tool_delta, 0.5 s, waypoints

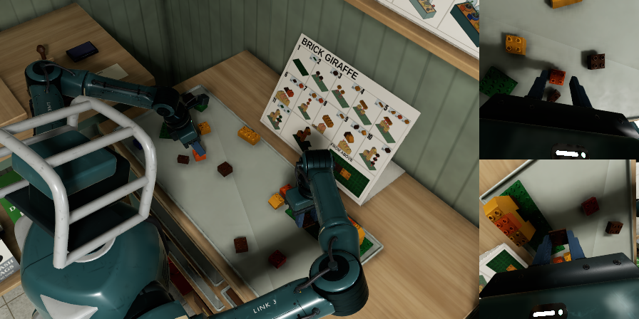R 155 1030 676, -1 100 0, -91 -1 -42, 31. L -126 1083 963, 32 94 12, 35 0 -94, 43. Base. Camera 1140, -1 77 64, 100 1 0

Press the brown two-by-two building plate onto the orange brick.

R533419489500501469469 L500500500500500500500 B500500500
